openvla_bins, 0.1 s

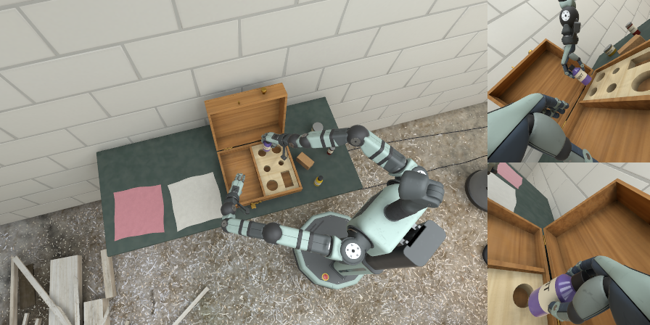R 128 -99 1645, -17 25 95, -85 -53 -1, 38, tips 13 14 104, 17 65 105, 3 64 105, -10 58 102. L -14 115 1571, 12 -4 99, -23 97 7, 81, tips 13 10 103, 18 -89 104, 3 -89 105, -11 -90 102. Base. Camera 2484, -1 -35 -94

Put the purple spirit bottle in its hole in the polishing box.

124 132 135 128 128 128 73 128 128 128 128 128 128 128 128 128 128 128 128 128 128 128 128 128 128 255 128 128 128 128 128 128 128 128 128 128 128 128 128 128 128
